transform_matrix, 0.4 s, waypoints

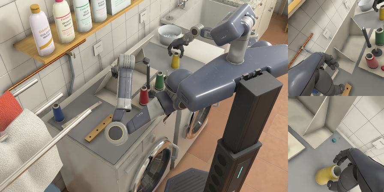R 658 -162 106, 0 0 -100, 81 59 0, 51, tips 15 14 124, 24 80 125, 7 80 126, -10 40 66, -21 39 59. L 400 321 274, 0 0 -100, -99 14 0, 48, tips 15 -15 124, 24 -78 126, 6 -78 125, -10 -40 66, -22 -39 60. Base. Camera -605 739 1229, 63 -33 -70, -47 -88 0
right matrix: -0.592 0.806 0.000 0.658 0.806 0.592 -0.002 -0.162 -0.001 -0.001 -1.000 0.106; gripper: 0.051; thumb: 0.015 0.014 0.124; index: 0.024 0.080 0.125; middle: 0.007 0.080 0.126; ring: -0.010 0.040 0.066; little: -0.021 0.039 0.059
left matrix: -0.136 -0.991 -0.001 0.400 -0.991 0.136 -0.001 0.321 0.001 0.001 -1.000 0.274; gripper: 0.048; thumb: 0.015 -0.015 0.124; index: 0.024 -0.078 0.126; middle: 0.006 -0.078 0.125; ring: -0.010 -0.040 0.066; little: -0.022 -0.039 0.060
base: 0.000 0.000 0.000

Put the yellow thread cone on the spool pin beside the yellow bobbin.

right matrix: -0.592 0.806 0.000 0.658 0.806 0.592 -0.002 -0.163 -0.001 -0.001 -1.000 0.105; gripper: 0.045; thumb: 0.015 0.019 0.124; index: 0.024 0.075 0.125; middle: 0.007 0.074 0.126
left matrix: -0.115 -0.993 -0.001 0.404 -0.993 0.115 -0.001 0.327 0.001 0.001 -1.000 0.272; gripper: 0.049; ring: -0.010 -0.040 0.065; little: -0.021 -0.039 0.060
